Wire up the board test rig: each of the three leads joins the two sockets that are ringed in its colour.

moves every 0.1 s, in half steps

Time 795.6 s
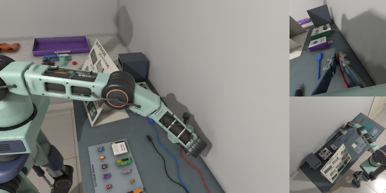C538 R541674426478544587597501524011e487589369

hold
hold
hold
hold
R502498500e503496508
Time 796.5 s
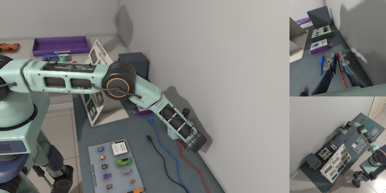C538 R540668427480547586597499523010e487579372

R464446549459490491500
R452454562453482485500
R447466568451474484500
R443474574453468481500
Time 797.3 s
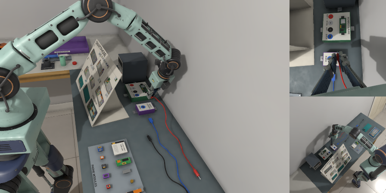C538 R517655457478593530581499559010e462541415

R440490585468460472500
R438492587470458470500
R438494587474458468500
R440494585477460466500
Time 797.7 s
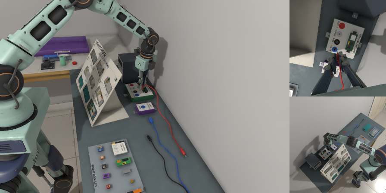C538 R504653475495600504559500581010e442539434

R442496585477460464500
R446500580479460459500
R449504576483460455500
R458508561487464459500
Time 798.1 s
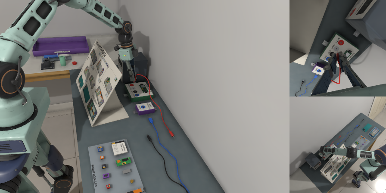C538 R493653493526596491531500595010e419541447

R471512544492472467500
R486516523497486480500
R493514511
R498508500500500500500
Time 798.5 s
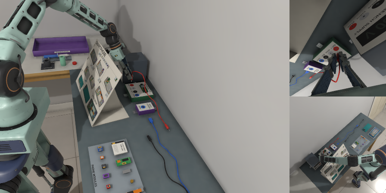C538 R489656499543590492518500598010e407545452

hold
R500500500
hold
hold
R502504498
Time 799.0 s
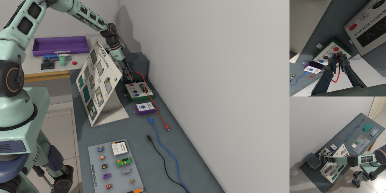C538 R489656499542590492518500598010e407545452

R502510496500500498500
R504516496500500496500
R504518498
R502516498498500498500
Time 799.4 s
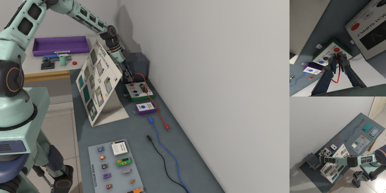C538 R489659498544589492518500598010e406547453

R500514498
R498514500
R498516500
R500516500
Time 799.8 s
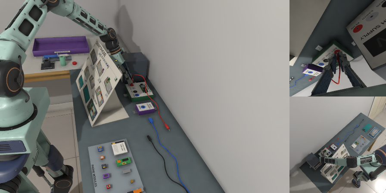C538 R489662498545589491518500598010e406549454

R500520498500500502500
R498524498
R498528496498500504500
R498530496
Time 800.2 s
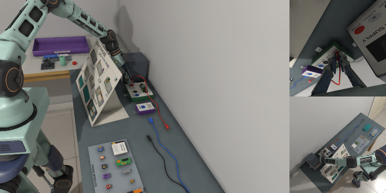C538 R489664498545589492518500598010e407551455

R496526496
R496528494
R496528494498500506500
hold
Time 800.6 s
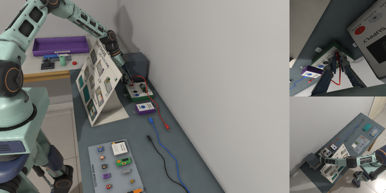C538 R489664498545589492518500598010e407551455

hold
R498514496498500502500
R500504498500500500500
R502502498
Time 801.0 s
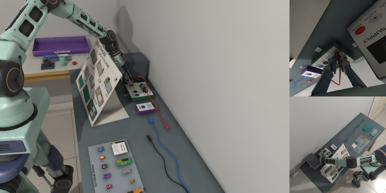C538 R489664498545589492518500598010e406550455

R502500500500500502510
hold
hold
R500500500
hold
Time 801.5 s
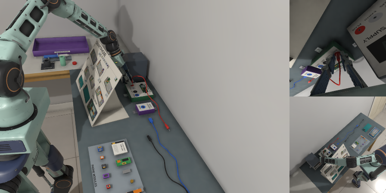C538 R489664498544589492518500598021e407550455

R498494500
R496482500
R494462502
R492444503500500500509
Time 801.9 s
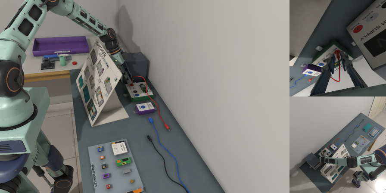C538 R489660498545589492518500598021e406548453

R502422502500500506500
R520414493501498512500
R546446465501482518500
R560490441502462522500
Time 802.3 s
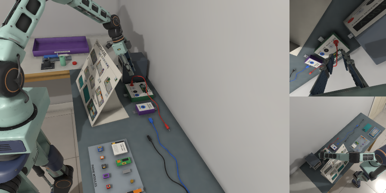C538 R493645496538592495512500599030e412536445

R561512431499448520500
R555516432497440516500
R549518432497436514500
R549520430497434512500
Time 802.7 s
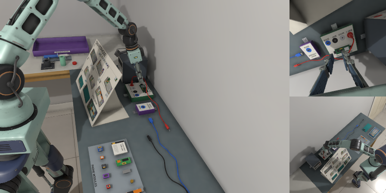C538 R504648481524597507470500595030e433528430

R549520426495432512500
R549520424493432511500
R550520422491432509500
R548522418489432509500e566524445
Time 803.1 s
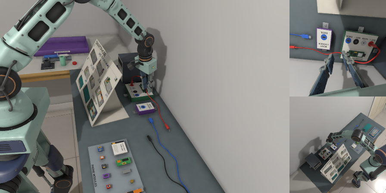C538 R515652465511599512427500568030e452529414

R550522414488430507500e560528449
R550522414488430505500
R550524410488428503500
R550524410488428503500
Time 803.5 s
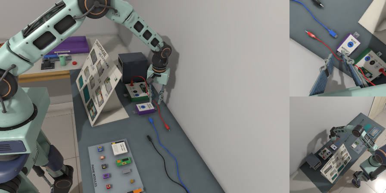C538 R526657446501600506402500521030e464536403

R550524410488430501500
R548526412488432499500
R541526427490444497500
R530524442492456497500
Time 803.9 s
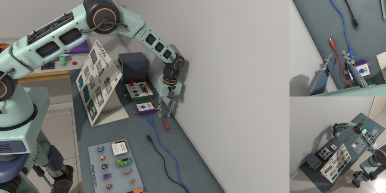C538 R536663427500600499404500472030e472542394

R518520467496474496500
R507514485
R502506496
R502502498500500500500
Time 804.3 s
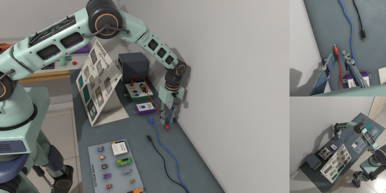C538 R538666422502600497408500461030e473544392

hold
hold
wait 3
R498500502
hold
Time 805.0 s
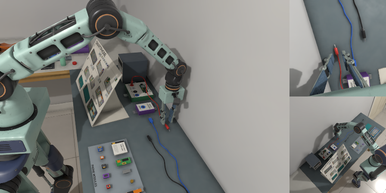C538 R538666422501600497408500461030e474544392

hold
hold
R502512500500500500491
R504526502500502500500
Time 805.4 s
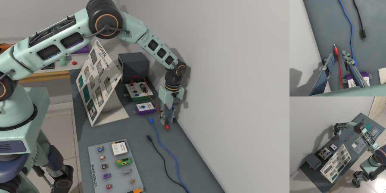C538 R538667423501600497408500461029e474545392

R504534502
R504534502
R502526500
R500518500
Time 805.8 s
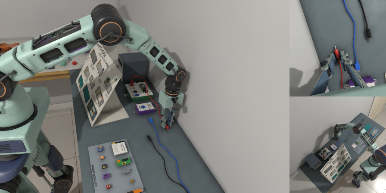C538 R539674423501600497407500462021e476550393

hold
R500506500
R500506500500500500479
hold
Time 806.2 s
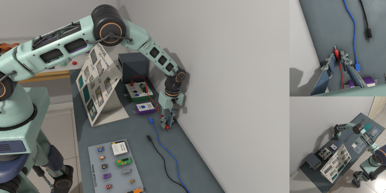C538 R539674423501600497408500462018e476550393

hold
hold
hold
hold
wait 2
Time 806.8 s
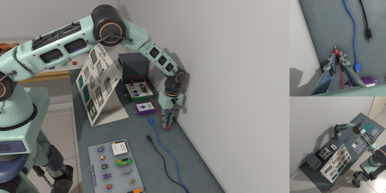C538 R539674423501600497408500462010e476550393

R500496502
R496486504500498500500
R483470519500490500500
R469456536500482500500
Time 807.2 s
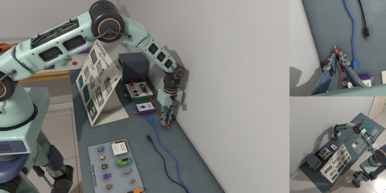C538 R537670426502600498410500457010e475547393

R450450560500472502500
R437448577500462502500
R430450587502458502500
R426454590502458502500
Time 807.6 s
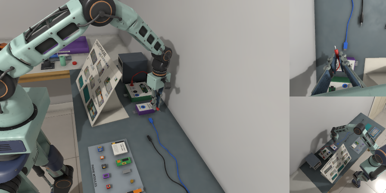C538 R523659443502600499425501434010e468538398

R425458592500458502500
R425460594500458504500
R423460596502458504500
R425460594502458502500
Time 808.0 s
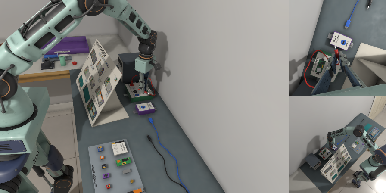C538 R506650463500600500450500413010e461532404

R423462592502458502500
R423464594500458504500
R423466594500458504500
R423468596500458502500
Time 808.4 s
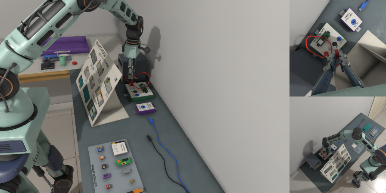C538 R489642484499600500480500402010e456532412

R423468594502456502500
R423468596502456502500
R425472594500456502500
R426478590500456502500
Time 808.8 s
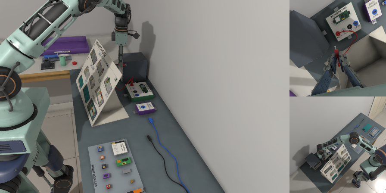C538 R473635504497600499514499401010e451536423

R437490575500460502500
R454498556500468502500
R472506534500482502500
R489510515502494502500
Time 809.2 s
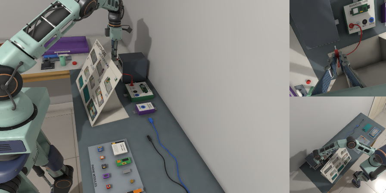C538 R464635515496600498533499406010e447543433

R498508504502498500500
R500502500
hold
hold
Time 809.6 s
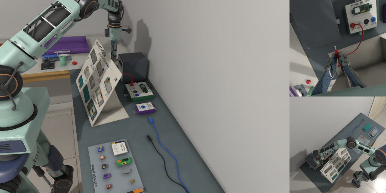C538 R464636515497600499534500406010e447543433

R504516500500500502500
R504536500
R504558502500500500500
R504568502500500496500
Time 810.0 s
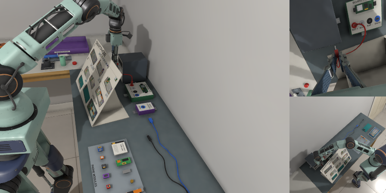C538 R465645515496600498534500406010e449547434

R504570502502500496500
R502566500504500496500
R500554498504500494500
R500542500502500494500
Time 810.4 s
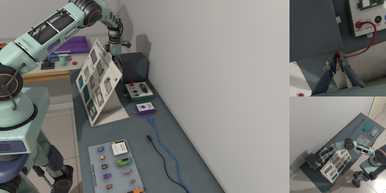C538 R465658515500600500534500406010e449551437

R500532502
R502524502
R502512500
R500502500502500498500
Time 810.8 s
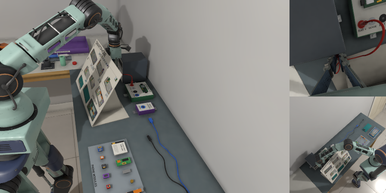C538 R465663515501600500534500406010e449554438

hold
R500500500500500500500
hold
R500500500
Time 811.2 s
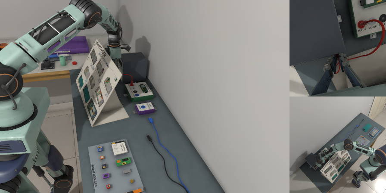C538 R465663515501600500534500406010e449553438

R502498502
R504500502
R508502503
R510500503
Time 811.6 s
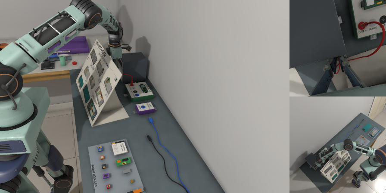C538 R466662516501600500534500406010e450554438

R510500503
R510500503
hold
hold
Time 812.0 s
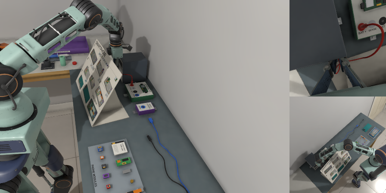C538 R467662516501600500534500406010e450555438

hold
R508502503
R514502503
R520500505502500498500
R529500506502502496500
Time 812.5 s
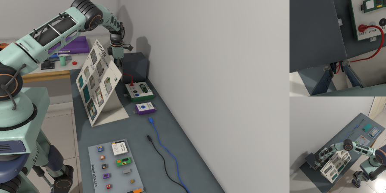C538 R468662517500600500534500406010e450556438

R533500506502502494500
R538498505504502494500
R542498505
R542498505503502492500
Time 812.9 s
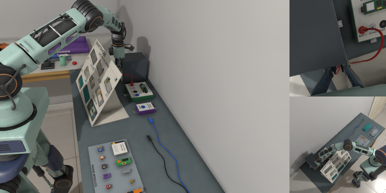C538 R470662517500600501533501406010e451557438

hold
hold
R520498503502502496500
R504500502500500500500
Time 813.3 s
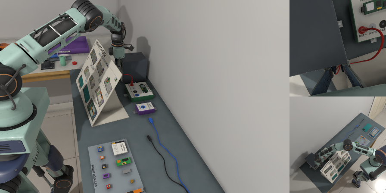C538 R470662517500600501533500406010e451557438

R502500500
R502500500500500500510
R504500500500500500509
hold
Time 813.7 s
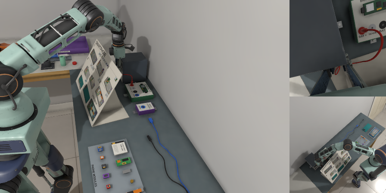C538 R470662517500600501533501406019e451557438

hold
R498498500
R498492500
R500480498
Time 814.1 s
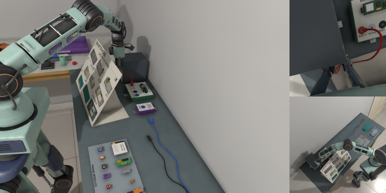C538 R470661517500600500533500406019e451556438

R501458490
R503436480500504500510
R507424459500518500500
R514424439500536500500
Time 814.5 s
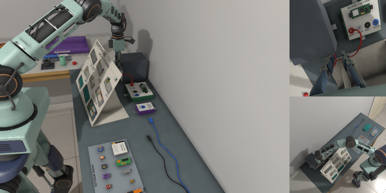C538 R471647511501600501524501403030e450546432

R519438428500556500500
R519456428500572500500
R519470430498580498500
R521478432498578496500
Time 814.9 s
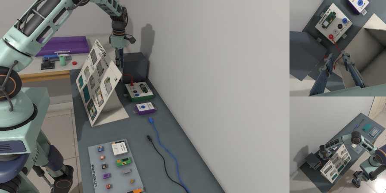C538 R475638495503600500471501404029e447530421

R523484432496578496500
R523488432496578496500
R525490432494580496500
R525492434494580496500
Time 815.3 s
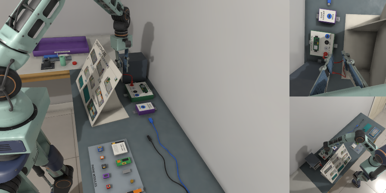C538 R480635480505600495422500438029e443523416

R525496434494578496500
R525498432494578498500e485486493
R527500432494580498500
R529502432494580498500
